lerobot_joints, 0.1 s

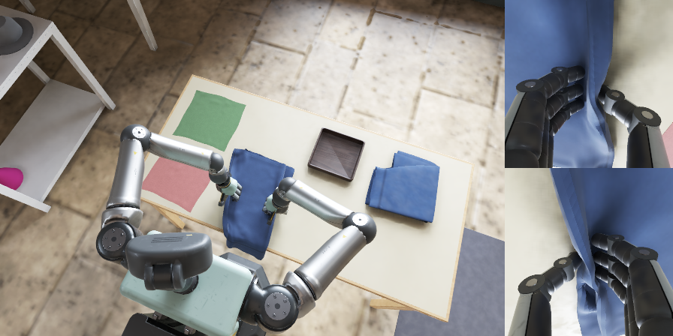R joints 81 32 -109 106 -62 -12 69, 448 -105 21, 0 12 -99, -3 99 12, 13, tips 0 -17 146, 23 12 147, 0 13 148, -23 13 147. L joints 89 28 -121 107 -52 -9 81, 448 98 20, 2 -13 -99, -10 99 -14, 13, tips 0 17 145, 23 -14 146, 0 -14 146, -23 -12 147. Torso joints 819. Base. Camera 80 -203 1443, 34 17 -93, 37 -93 -3
{"right_j1.pos": 81.0, "right_j2.pos": 32.0, "right_j3.pos": -109.3, "right_j4.pos": 105.8, "right_j5.pos": -61.9, "right_j6.pos": -11.9, "right_j7.pos": 69.5, "right_grip.pos": 10, "right_thumb_x.pos": 0.0, "right_thumb_y.pos": -17.2, "right_thumb_z.pos": 145.8, "right_index_x.pos": 23.0, "right_index_y.pos": 12.2, "right_index_z.pos": 147.4, "right_middle_x.pos": 0.0, "right_middle_y.pos": 13.2, "right_middle_z.pos": 147.5, "right_ring_x.pos": -23.0, "right_ring_y.pos": 12.7, "right_ring_z.pos": 147.5, "left_j1.pos": 88.7, "left_j2.pos": 28.5, "left_j3.pos": -120.6, "left_j4.pos": 107.3, "left_j5.pos": -52.4, "left_j6.pos": -9.2, "left_j7.pos": 80.8, "left_grip.pos": 10, "left_thumb_x.pos": 0.0, "left_thumb_y.pos": 17.0, "left_thumb_z.pos": 144.8, "left_index_x.pos": 23.0, "left_index_y.pos": -13.5, "left_index_z.pos": 146.4, "left_middle_x.pos": 0.0, "left_middle_y.pos": -13.9, "left_middle_z.pos": 146.4, "left_ring_x.pos": -23.0, "left_ring_y.pos": -11.8, "left_ring_z.pos": 146.9, "t1.pos": 819.0, "forward.pos": 0.0, "left.pos": 0.0, "turn_left.pos": 0.0}

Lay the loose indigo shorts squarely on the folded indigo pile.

{"right_j1.pos": 80.8, "right_j2.pos": 31.7, "right_j3.pos": -109.3, "right_j4.pos": 105.6, "right_j5.pos": -61.8, "right_j6.pos": -11.9, "right_j7.pos": 69.5, "right_grip.pos": 0, "right_thumb_x.pos": 0.0, "right_thumb_y.pos": -16.5, "right_thumb_z.pos": 144.5, "right_index_x.pos": 23.0, "right_index_y.pos": 5.2, "right_index_z.pos": 146.4, "right_middle_x.pos": 0.0, "right_middle_y.pos": 6.1, "right_middle_z.pos": 146.5, "right_ring_x.pos": -23.0, "right_ring_y.pos": 5.7, "right_ring_z.pos": 146.5, "left_j1.pos": 88.5, "left_j2.pos": 28.2, "left_j3.pos": -120.5, "left_j4.pos": 107.0, "left_j5.pos": -52.4, "left_j6.pos": -9.2, "left_j7.pos": 80.9, "left_grip.pos": 0, "left_thumb_x.pos": 0.0, "left_thumb_y.pos": 12.0, "left_thumb_z.pos": 144.8, "left_index_x.pos": 23.0, "left_index_y.pos": -9.5, "left_index_z.pos": 146.4, "left_middle_x.pos": 0.0, "left_middle_y.pos": -8.9, "left_middle_z.pos": 146.4, "left_ring_x.pos": -23.0, "left_ring_y.pos": -5.8, "left_ring_z.pos": 146.9, "t1.pos": 818.6, "forward.pos": 0.0, "left.pos": 0.1, "turn_left.pos": 0.0}
